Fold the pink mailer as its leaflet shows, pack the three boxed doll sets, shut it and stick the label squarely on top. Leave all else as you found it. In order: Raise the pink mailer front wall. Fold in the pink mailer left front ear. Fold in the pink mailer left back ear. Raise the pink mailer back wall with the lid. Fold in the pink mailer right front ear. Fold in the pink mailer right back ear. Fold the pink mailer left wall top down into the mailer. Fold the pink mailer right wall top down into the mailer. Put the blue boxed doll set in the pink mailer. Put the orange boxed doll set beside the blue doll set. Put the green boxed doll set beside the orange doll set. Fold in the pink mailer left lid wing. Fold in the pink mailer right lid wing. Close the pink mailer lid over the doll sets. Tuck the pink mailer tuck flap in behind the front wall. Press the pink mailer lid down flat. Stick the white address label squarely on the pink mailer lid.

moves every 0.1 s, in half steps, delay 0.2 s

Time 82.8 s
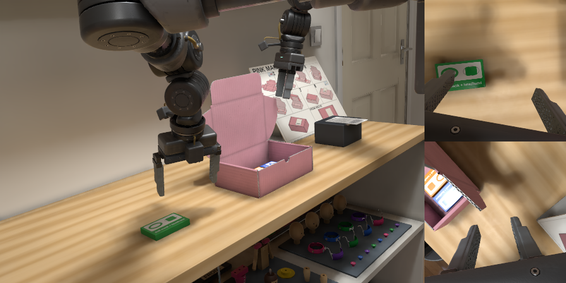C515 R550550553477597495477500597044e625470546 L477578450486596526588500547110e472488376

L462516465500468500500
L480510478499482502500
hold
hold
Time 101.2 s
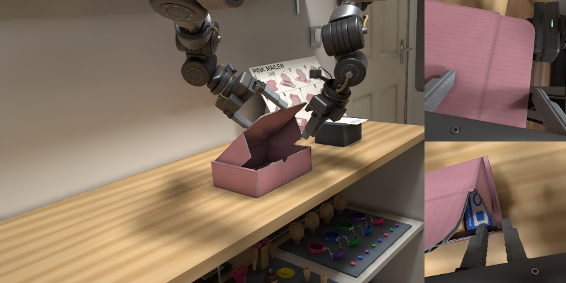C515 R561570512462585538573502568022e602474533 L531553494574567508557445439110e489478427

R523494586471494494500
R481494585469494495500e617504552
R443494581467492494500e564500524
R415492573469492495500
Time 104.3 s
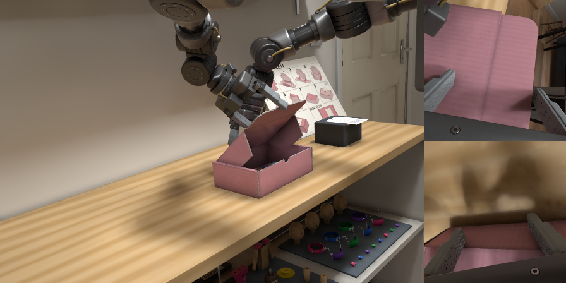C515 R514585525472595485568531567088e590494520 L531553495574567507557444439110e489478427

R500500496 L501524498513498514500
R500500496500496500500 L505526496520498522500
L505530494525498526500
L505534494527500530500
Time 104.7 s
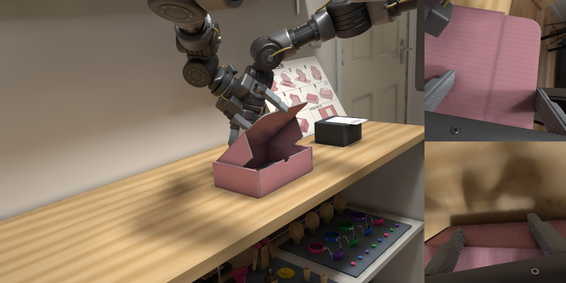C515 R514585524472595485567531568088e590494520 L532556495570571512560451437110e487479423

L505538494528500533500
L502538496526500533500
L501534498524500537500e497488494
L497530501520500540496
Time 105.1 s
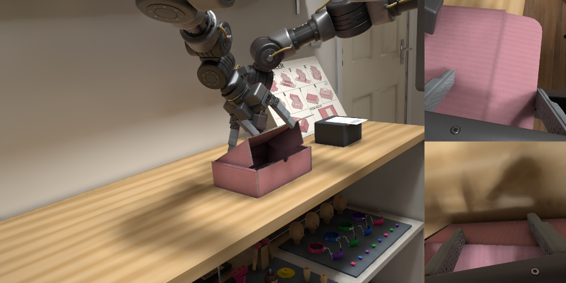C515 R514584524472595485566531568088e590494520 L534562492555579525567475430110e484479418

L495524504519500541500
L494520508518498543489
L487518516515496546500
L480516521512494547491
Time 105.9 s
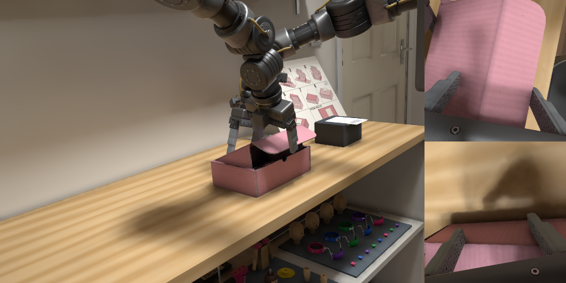C515 R513584525471595486567530568088e590494520 L533569493510591541567524429093e491472428

L476524526
L480528521492496494500
L486526513487498486500
R500504496498500499500 L495520506483498485500
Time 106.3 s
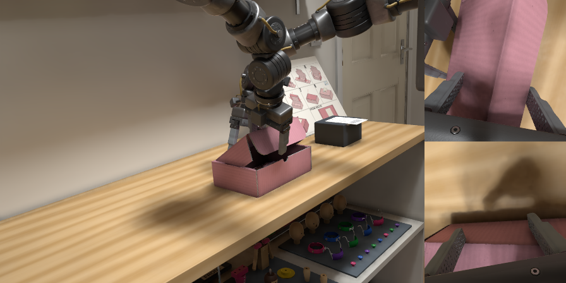C515 R514584525471595485566531568088e590494520 L528571499498590544565534432084e494473432

R502504496
hold
hold
R500500500500500500500 L500500500500500500503
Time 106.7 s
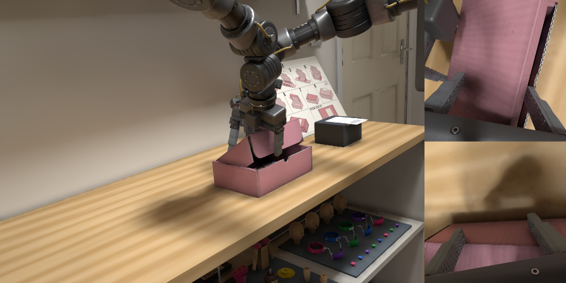C515 R514584524472595485566531568088e590494520 L527572500503592539567527431084e494474432

hold
hold
hold
hold
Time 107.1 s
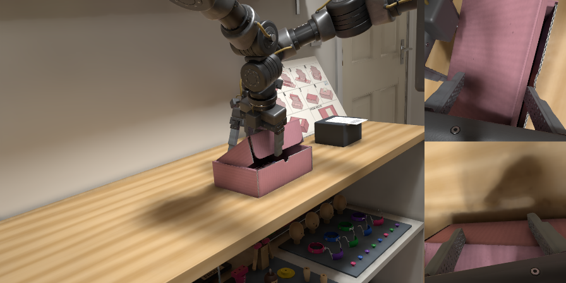C515 R514584524471595485567531568088e590494520 L527572500502592539567528431087e494473432

R499502497 L500508500491500491497
R500504496498498499500 L502514496482500482496
R498504495 L503516495481500479507
R499504497 L507516490482500482500
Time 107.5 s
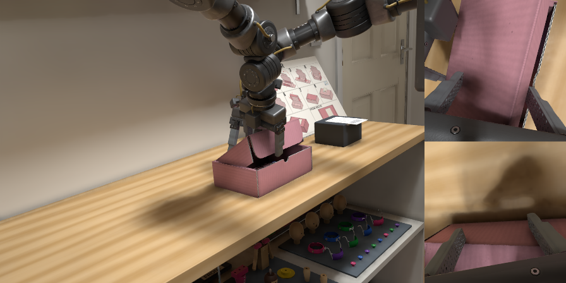C515 R514584524471595485566531568088e590494520 L527572500505593536567524430088e494474432

L506514492485498486500
R499500502 L506514492486500488513
R495490506 L506514492488500489500
R490480511 L505512494488500489500
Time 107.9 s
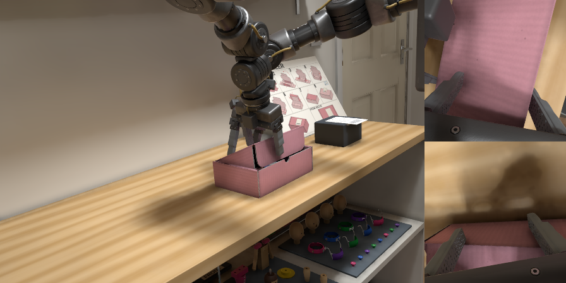C515 R514585523472595484566531568088e589495519 L528574499514595528569510429093e494476432

R492472516 L505514494488500489500
R497472519 L505514494488500489500
R508470524 L503514495489500490500
R518468525 L503514495489500490500
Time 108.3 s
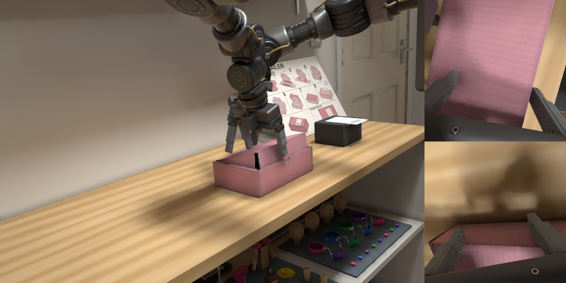C515 R512581525472595484566531568088e588492519 L528575498520595522570502428099e495477433

R526466527 L502514496489500490500
R528468528 L502514496488500492500
R527468530 L502514496490500493500
R526472527 L502514496490500493500
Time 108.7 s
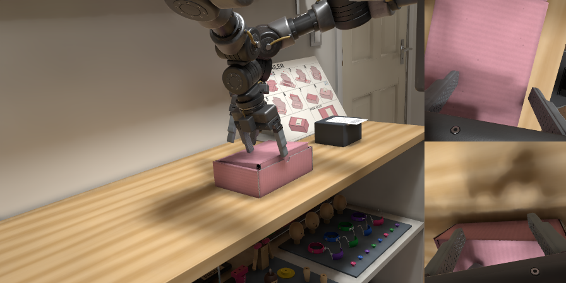C515 R516575530472595484566531568088e593487525 L529576498526595517570494429099e496479435

R518480518
hold
hold
hold
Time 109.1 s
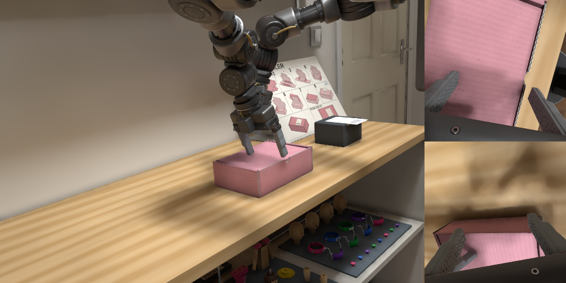C515 R520570535472595484566531568088e597484529 L529577498528595514570490429099e497479435

hold
hold
R499504502
hold
hold
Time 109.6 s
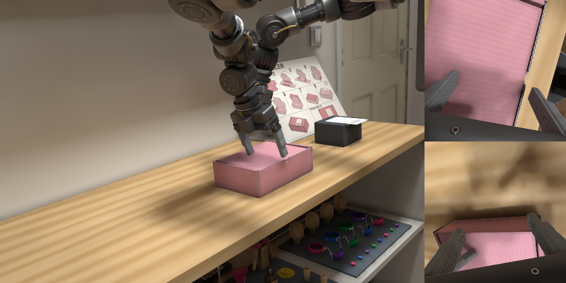C515 R520570535472595484566531568088e597484528 L529577498528595514570490429099e497479435

hold
R538490504495508509460e571504559 L502490496496500495500
R577474508493514519460e640510604 L501470498496498495460
R606462517491518527460e686510616 L500460504496488498460
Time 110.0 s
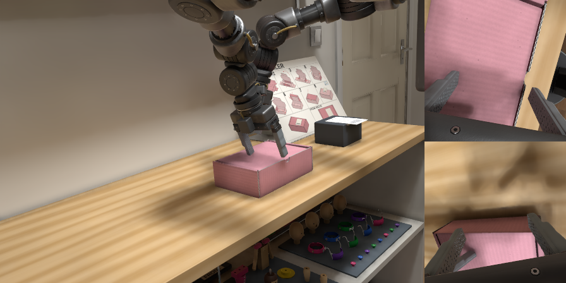C515 R520570535472595484566531568088e600484531 L529577498528595514570490429099e497479435

R611456512490518528460 L503462511499476502460
R611460508490518528469 L496472512501466503460
R605468505488518528500 L490484511504460502460
R602482508488518528500 L486488513504456502500
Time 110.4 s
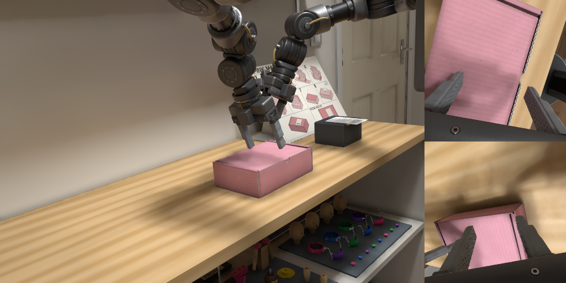C515 R539563537455587483567546558043e634486550 L529570499527595515576489437072e495475434

R603492510487520529500 L489490517503454504500
R604504513488520532500 L493488519503456504500
R604510513488520532500 L495488518503456504500
R603516510488520532500 L492488516503456504500
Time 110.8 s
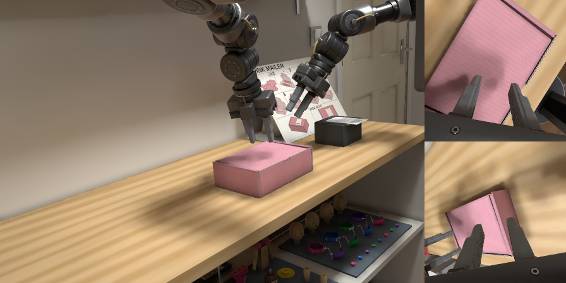C515 R559560539437576484564562546033e667493553 L526568502519595524592491461039e494476432

R599514508488520532500 L490488515503456504500
R598516510488522532500 L489488517503458504500
R602518512487522534500 L491488518503456504500
R602518512487522534500 L491488518502456505500
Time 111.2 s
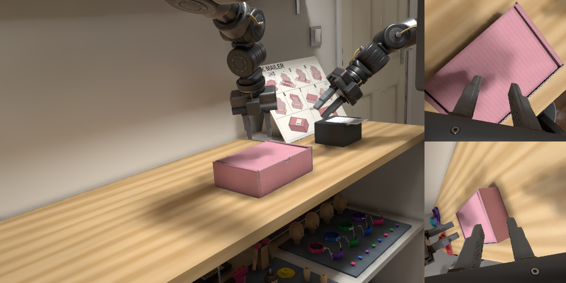C515 R578563541421560488554578532033e696499546 L525566505509595530599494489039e495476433

R602516512487520534500 L492488516502456505500e519490519
R598516510488520532500 L490488515503458504500e522492523
R596520514488520532500 L488490514503456504500e524494524
R586522522488520532500 L489490517504456505500e526496524
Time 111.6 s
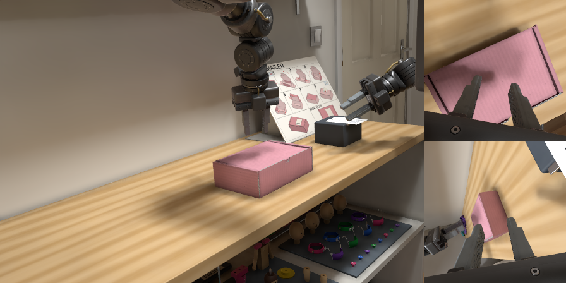C515 R598566543409540496539590518033e714500536 L523563509497595532598497519039e498474437

R575526534489520530500 L491490518504456505500
R557530552489518526500 L491488518503456504500
R542534567490516524500e477550502 L492488516503456504500
R529536578493514523500 L492490516503458504500
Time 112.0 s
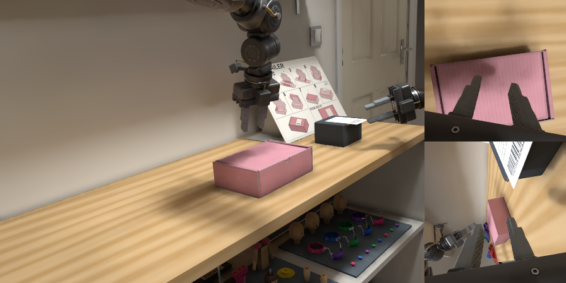C515 R614570549403521507522597506033e718504532 L521561512485594532589498546039e503474442

R522534575494514520500 L493492514503464504500
R513524549495510513500 L494494508501476503500
R504510522
hold
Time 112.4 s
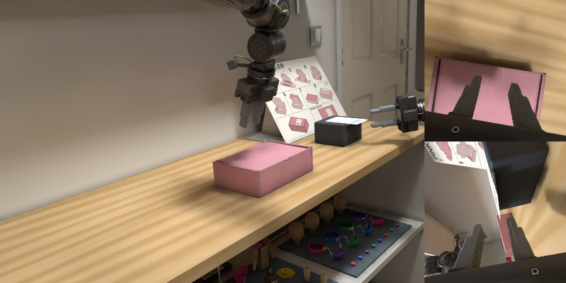C515 R620576563401508515508600500033e712515532 L519559515475593528573499568039e509474446

hold
hold
hold
R483502502
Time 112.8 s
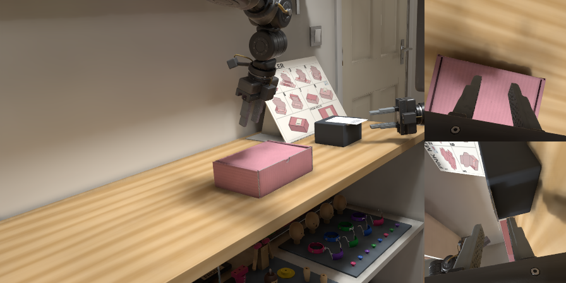C515 R620577564402507516507600499033e711516532 L519559515474593527572500570039e510474447

R466502505
R454502506
R458502508
R471502503
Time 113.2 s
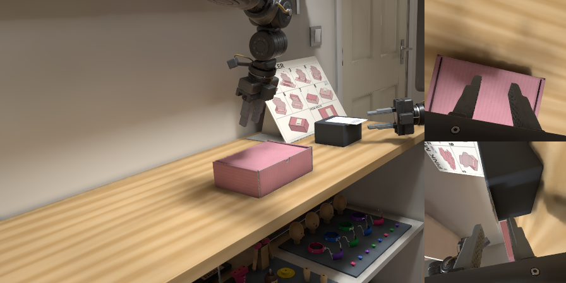C515 R616577565402507516507600499033e709517533 L519559515474593527572500570039e510474447

hold
hold
R500498500500500500467
hold
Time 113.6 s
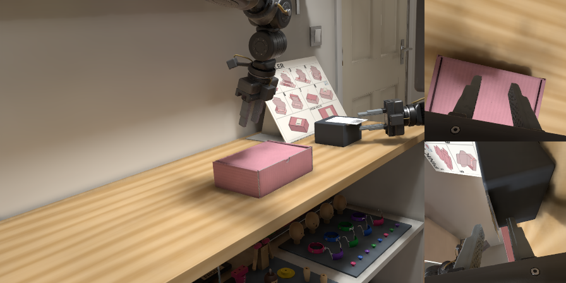C515 R612577565402507516507600499033e707518534 L519559515474593527572500570039e510474447

hold
hold
hold
hold
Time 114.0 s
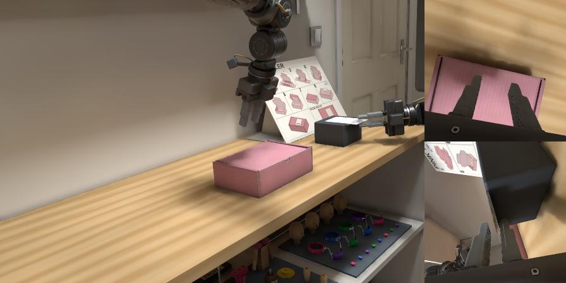C515 R612577566402507516507600499001e707518534 L519559515474593527572500570039e510474447

hold
hold
hold
hold
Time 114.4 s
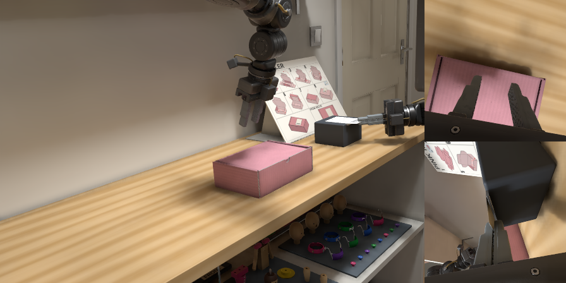C515 R612577566401506516506600498000e707519534 L519559515474593527572500570039e510474447

R504500497
hold
hold
hold
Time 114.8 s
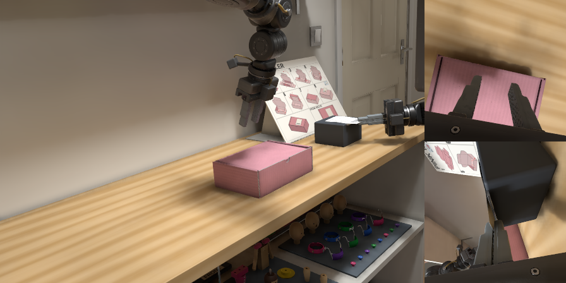C515 R612577565402507516506600499000e707518534 L519559515474593527572500570039e510474447

R505490494
R512476486
R515460483
R515450481
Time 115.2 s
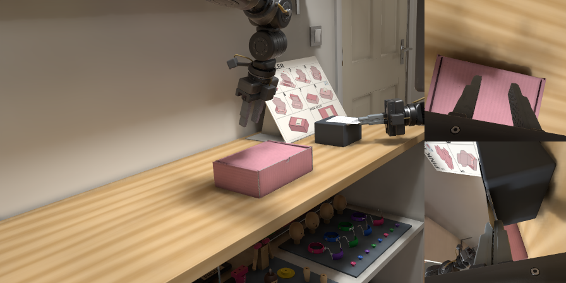C515 R612576565402507516507600499000e709517534 L519559515474593527572500570039e510474447

R498446477
R479450467
R449466451500498500500 L499500502
R424482438
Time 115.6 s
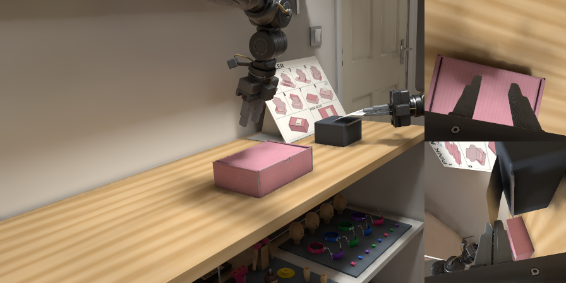C515 R614567561402507516507600499000e714509533 L519559515474593527572500570039e510474447

R407492427e460526517
R403494425500498500500e452532518
R403494425
R403496425500498500500
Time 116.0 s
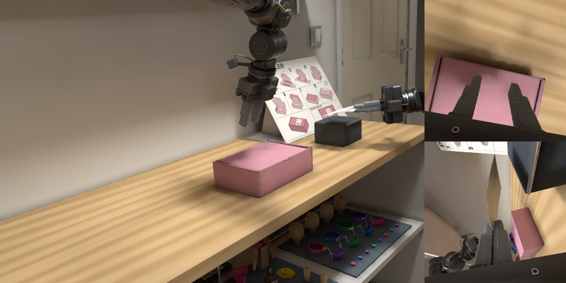C515 R599563548401507515507600499000e708512536 L519559515474593527572500570039e510474447

R403496425500498500500
R405498426500498500500
R405500426e421556504
R405506426
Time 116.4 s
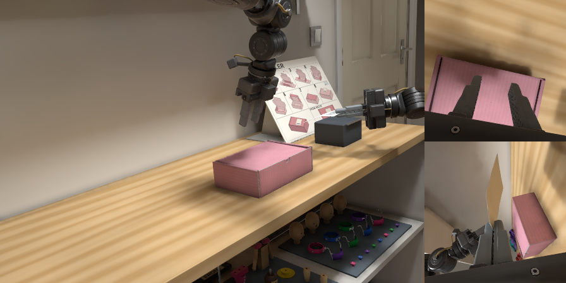C515 R581562534401507514507600499000e696523537 L519559515474593527572500570039e510474447

R403506427
R401506426
R403506427
R405508426e401554474
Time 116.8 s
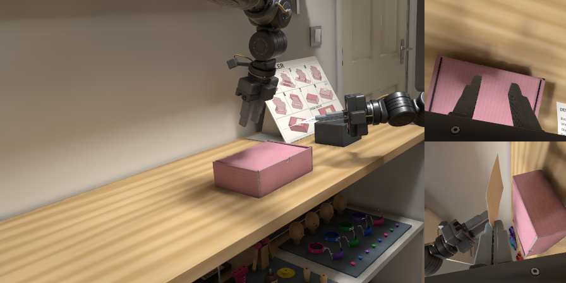C515 R562563520401507514507600499000e679535535 L519559515474593527572500570039e510474447

R413512433e406546472
R425516441
R445526458
R466534474
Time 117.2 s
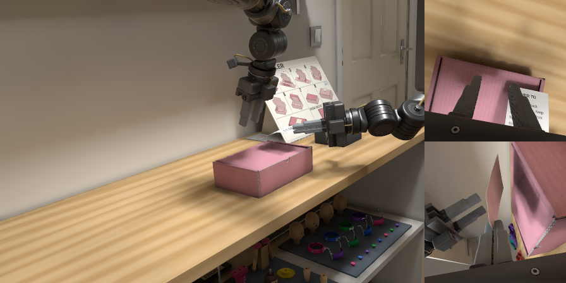C515 R544565506401507514507600499000e661545529 L519559515474593527572500570039e510474447

R484542487
R496544495
R500532500
hold
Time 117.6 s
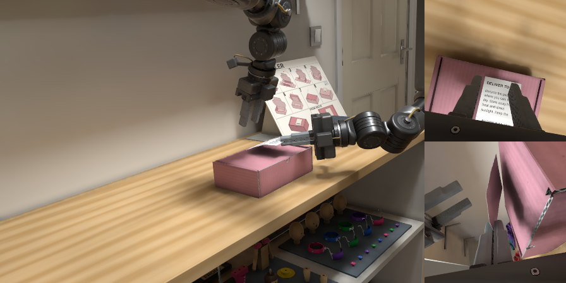C515 R538572501401507514507600499000e656550524 L519559515474593527572500570039e510474447

hold
hold
R497500501 L506528505
R495500502 L514556512
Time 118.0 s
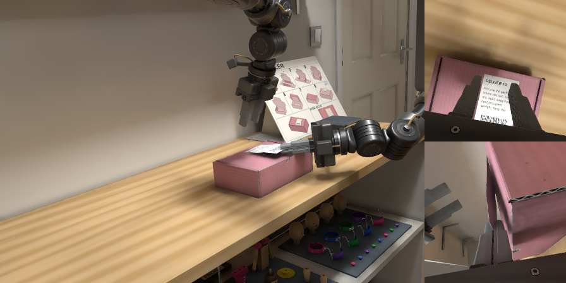C515 R538575501401507514507600499000e656551524 L519559515474593527572500570039e510474447

R492500503 L518574514
L513564514
R496498500 L509552509
R498494499 L507542504
